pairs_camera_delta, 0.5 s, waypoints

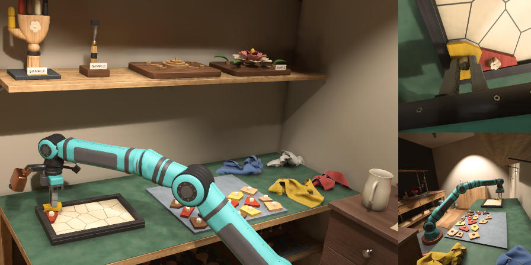R -552 264 1751, -10 95 30, 51 31 -80, 17. Camera 896, 10 -95 -30

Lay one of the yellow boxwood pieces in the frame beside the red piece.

position x=-2 y=+13 z=+4 grip=-17
